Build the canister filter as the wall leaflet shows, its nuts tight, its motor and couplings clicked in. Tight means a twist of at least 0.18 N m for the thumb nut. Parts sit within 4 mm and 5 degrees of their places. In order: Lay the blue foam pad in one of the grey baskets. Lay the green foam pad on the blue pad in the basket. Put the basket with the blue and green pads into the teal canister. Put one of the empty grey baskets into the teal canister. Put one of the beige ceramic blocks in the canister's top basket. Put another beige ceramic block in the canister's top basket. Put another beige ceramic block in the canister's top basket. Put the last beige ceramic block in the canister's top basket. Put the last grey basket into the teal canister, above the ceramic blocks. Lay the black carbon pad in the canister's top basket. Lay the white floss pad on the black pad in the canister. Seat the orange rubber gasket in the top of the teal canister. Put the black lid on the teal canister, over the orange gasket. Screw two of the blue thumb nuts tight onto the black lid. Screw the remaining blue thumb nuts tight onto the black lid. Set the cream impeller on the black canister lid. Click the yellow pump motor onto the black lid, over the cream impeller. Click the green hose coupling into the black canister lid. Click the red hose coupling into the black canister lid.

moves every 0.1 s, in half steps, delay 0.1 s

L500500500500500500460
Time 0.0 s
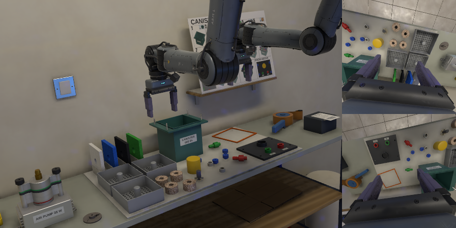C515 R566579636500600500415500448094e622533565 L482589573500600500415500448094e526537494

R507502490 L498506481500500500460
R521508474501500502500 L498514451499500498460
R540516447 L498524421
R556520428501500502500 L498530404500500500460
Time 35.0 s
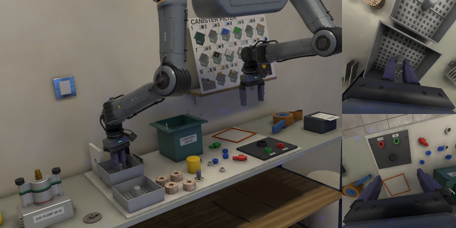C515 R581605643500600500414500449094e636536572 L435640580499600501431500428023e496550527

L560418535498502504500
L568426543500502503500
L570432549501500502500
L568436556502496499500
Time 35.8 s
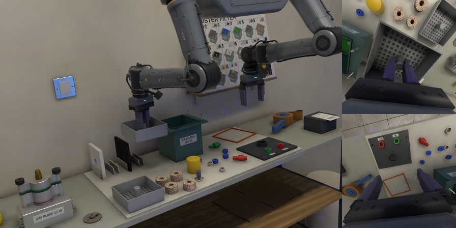C515 R581605643500600500414500449094e636536572 L462607601498600501432499426023e518549532

L560466585502500496500e493508543
L564476587e484508548
L567486587500500497500e477508545
L569496583498500497500
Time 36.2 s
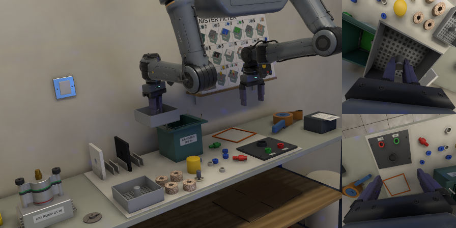C515 R581605643500600500414500449094e636536572 L476600619499600502433501426023e515551540

L569504583
L562516584499502498500
L552528578499504498500
L535536556500504500500
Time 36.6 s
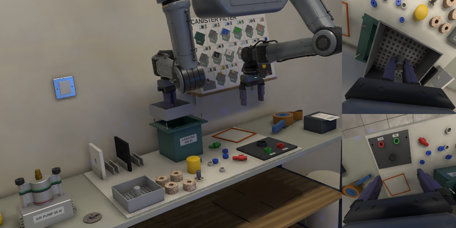C515 R581605643500600500414500449094e636536572 L491601638501600500433501426023e508552552

L517538532
L506526511
L501508502500500500500
L500500500
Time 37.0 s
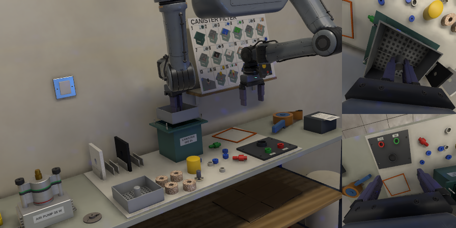C515 R581605643500600500414500449094e636536572 L496608646500600500431500427023e502552558

hold
hold
L500502500
L500506500
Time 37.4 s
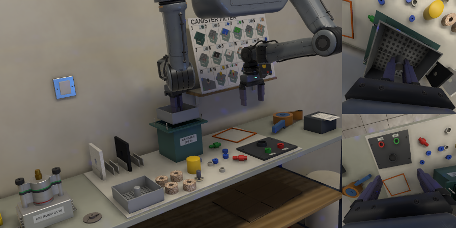C515 R581605643500600500414500449094e636536572 L496608646500600500431500427023e501552558

L497516500
L497528500
L500544500
L502562499
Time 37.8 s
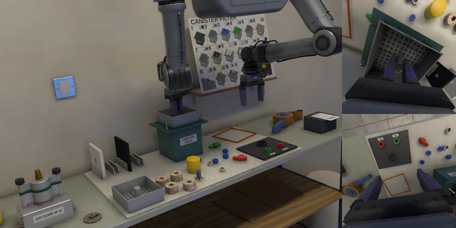C515 R581605643500600500414500449094e636536572 L496615646500600500431500427023e498552558

L500578500
L500584500
L500576500
L500560500
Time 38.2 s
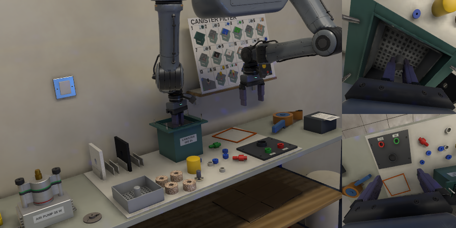C515 R581605643500600500414500449094e636536572 L496633646500600499431500427023e491551562

L498538501
L500518500500500500515
L500506500
hold
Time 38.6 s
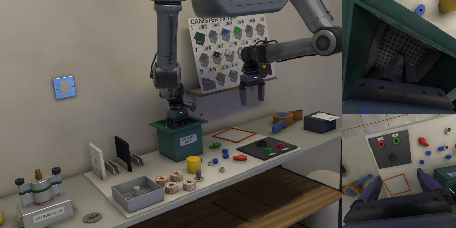C515 R581605643500600500414500449094e636536572 L496638646500600500431500427023e490551563

hold
hold
hold
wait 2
L500474500
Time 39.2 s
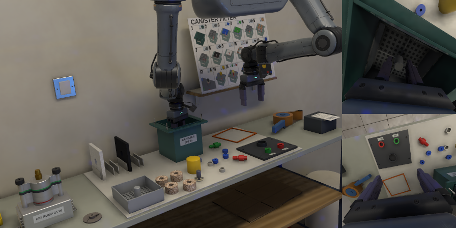C515 R581605643500600500414500449094e636536572 L496639646500600500431500427038e490551563

L501446502
L501422502
L500408497500498500526
L501420484500496500500
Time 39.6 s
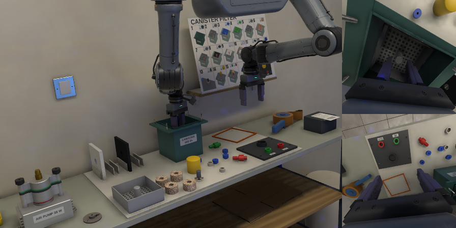C515 R581605643500600500414500449094e636536572 L496628646500600500431500427038e493552560

L504446469500494500500
L507474440503490500500
L509492413503484500500
L508502396502480499500
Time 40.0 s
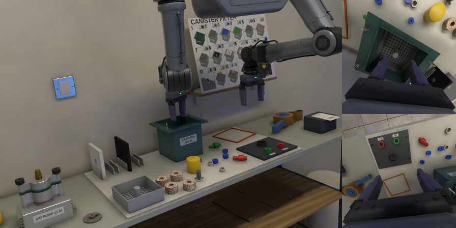C515 R581605643500600500414500449094e636536572 L497615639500600501435501424063e499553550

L505506395503480498500
L500516394502480499500
L495530395500480500500
L491546403500480500500e467470417
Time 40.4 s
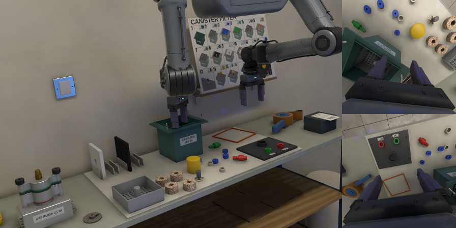C515 R581605643500600500414500449094e636536572 L497617613501600503449503414064e499548520

L489558410499478498500e462472434
L485568418497478500500e467474450
L483576422496480501500e474478462
L483578425497480500500e480482470
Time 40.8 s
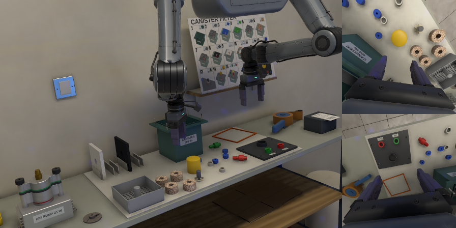C515 R581605643500600500414500449094e636536572 L495629595501600502463502407064e493543510

L482576431498480501500
L487562450498486501500
L494546472498492501500
L497524490
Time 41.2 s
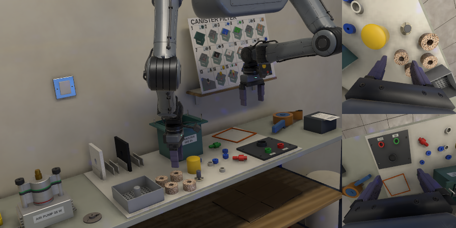C515 R581605643500600500414500449094e636536572 L492645581500600500476500403064e489540505

hold
L500500500
hold
L500500500
hold
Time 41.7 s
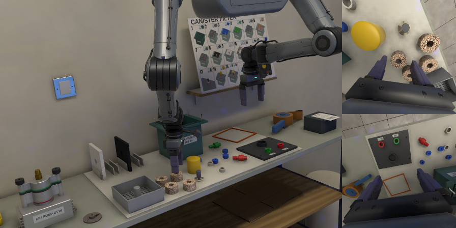C515 R581605643500600500414500449094e636536572 L491648579499600500477500403064e489541506

L500506500
L501518502
L503528500
L502532499
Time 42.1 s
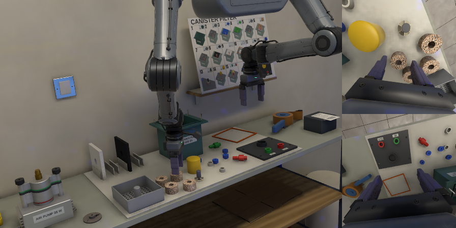C515 R581605643500600500414500449094e636536572 L491651579499600500477500403064e489541507

L500526500
hold
hold
L500500500502500499478
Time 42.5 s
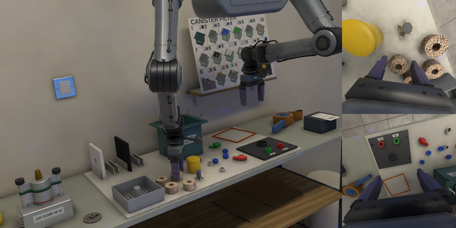C515 R581605643500600500414500449094e636536572 L492655579499600500477500403064e490543509

hold
hold
hold
hold
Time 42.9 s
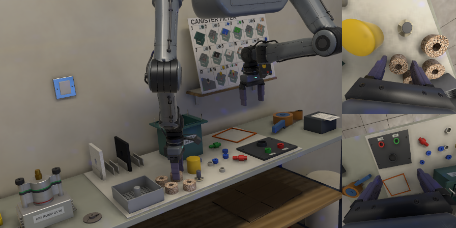C515 R581605643500600500414500449094e636536572 L491655579500600501477501403059e490543509

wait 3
L500500500500500500492
hold
hold
L500474503
L500446507
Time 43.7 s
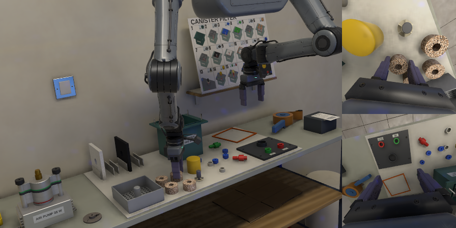C515 R581605643500600500414500449094e636536572 L492655579500600501477501403047e490543509

L506428521
L509416541e505496494
L514412557
L514414565
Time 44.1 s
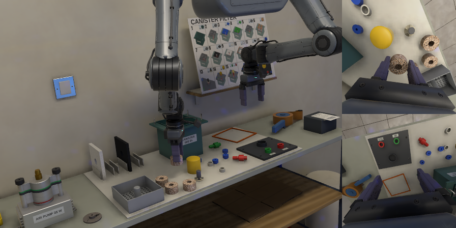C515 R581605643500600500414500449094e636536572 L493637586500600501477501403047e491540505

L518416569
L515418572501500502500
L512426579
L508436587502500499500
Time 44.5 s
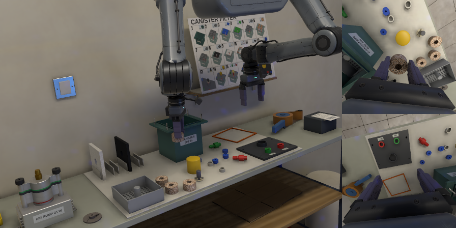C515 R581605643500600500414500449094e636536572 L496619601499600501477501403047e497544511

L501454597
L492472602
L479486604
L468498603
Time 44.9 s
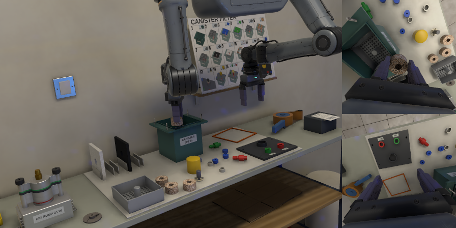C515 R581605643500600500414500449094e636536572 L496610623500600502477502403047e502551530

L462504602500500500500
L462508595498500501500
L469510571
L480510543
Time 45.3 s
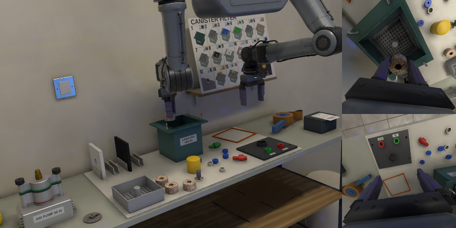C515 R581605643500600500414500449094e636536572 L487611646500600500477500403047e499552557

L492506519
hold
hold
L499500498
hold
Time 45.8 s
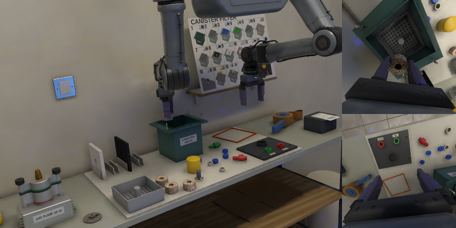C515 R581605643500600500414500449094e636536572 L486612649500600501477501403047e498552559

hold
L500504500
L500514500
L500536500
L500558500
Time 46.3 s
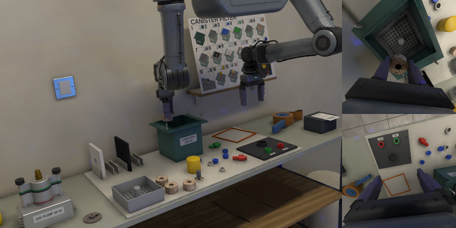C515 R581605643500600500414500449094e636536572 L486614649500600501477501403047e497552559

L500576500
L501584502
L500576500e480496520
L499564498e482496519
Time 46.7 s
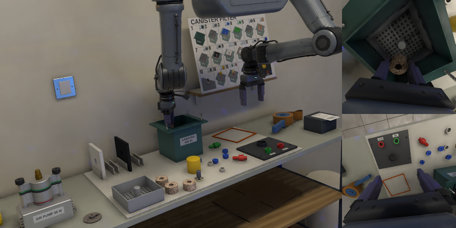C515 R581605643500600500414500449094e636536572 L486630649500600500477500403047e494552562

L497542500
L502522499500500500510
L503508500500500500508
hold
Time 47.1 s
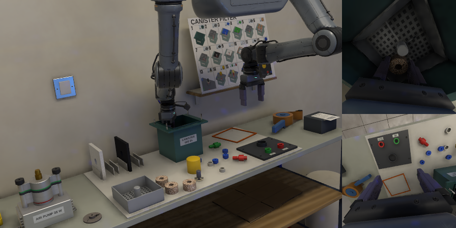C515 R581605643500600500414500449094e636536572 L486640649500600500477500403047e491551565

hold
hold
hold
hold
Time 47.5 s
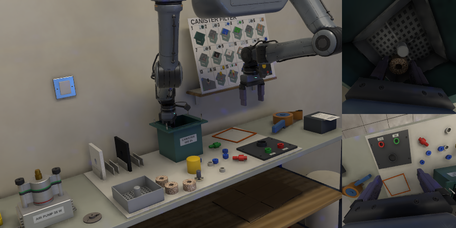C515 R581605643500600500414500449094e636536572 L486640649500600501477501403055e491551565

hold
L500488500
L500472500
L500446500
L500424500
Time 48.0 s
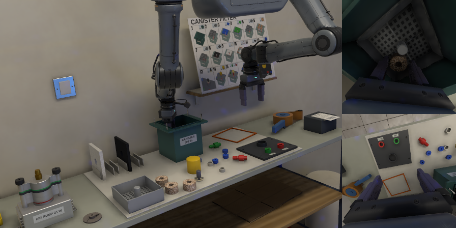C515 R581605643500600500414500449094e636536572 L486635649500600501477501403055e492551564

L502414496
L506416491499498498509
L515440473500496497500
L526468452502494496500
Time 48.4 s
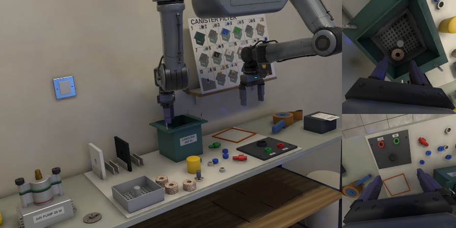C515 R581605643500600500414500449094e636536572 L487616646501600501478502402055e498552556

L530490424502490496500
L527498407500490497500
L514502396502490499500
L500502394502490499500
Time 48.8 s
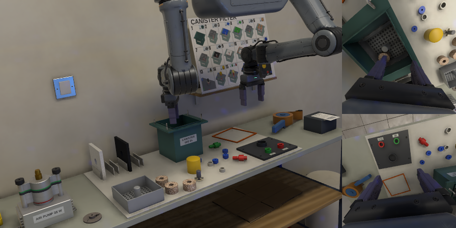C515 R581605643500600500414500449094e636536572 L493615627503600503486504401064e504552536

L487506394502492499500
L478512396501494502500
L471524399500492503500
L467536404498492501500e510470434
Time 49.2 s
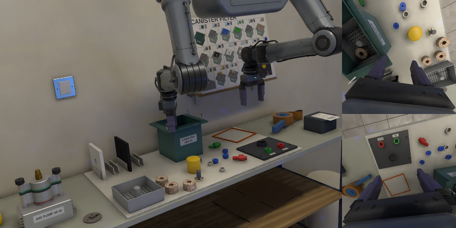C515 R581605643500600500414500449094e636536572 L489617606502600504491505401064e508547520

L466552413497492502500e501476449
L464562420497492502500e497482460
L464568424496492501500e495486474
L461570426496492501500
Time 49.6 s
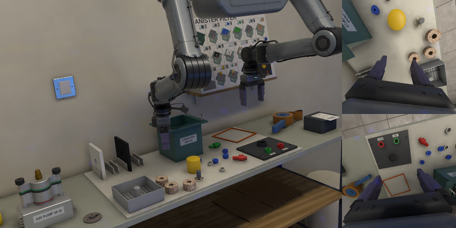C515 R581605643500600500414500449094e636536572 L481629587501600502497502400064e509542508

L463572432498494501500
L469572440498494501500
L478556459
L487536480498498501500
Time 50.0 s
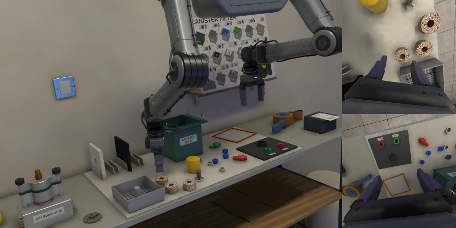C515 R581605643500600500414500449094e636536572 L473646572500600500502500400064e506540505

L494518492
L499506498
hold
hold
L503512500
